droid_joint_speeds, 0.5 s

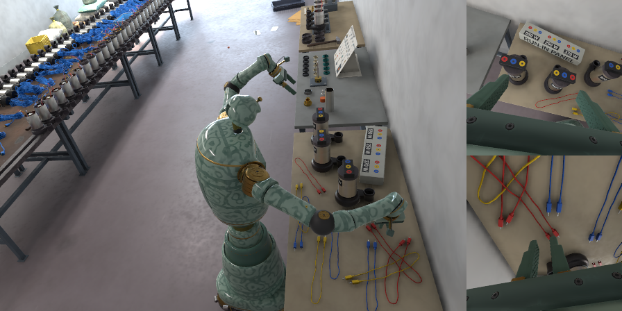R joints 80 60 -77 68 129 -94 139, 544 -428 162, 8 31 -95, -96 28 1, 19. L joints 104 77 -55 117 130 -108 57, 455 345 477, 60 -22 -77, -34 -94 1, 110. Torso joints 334. Base. Camera -113 -1324 1428, 8 79 -61, 96 -23 -17

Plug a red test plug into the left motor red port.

[-0.47, 0.09, 0.12, -0.01, -0.14, 1.12, 0.16, 0.83, 0.00, 0.00, 0.00, 0.00, 0.00, 0.00, 0.00, 0.00, 0.000, 0.000, 0.000, 0.000]
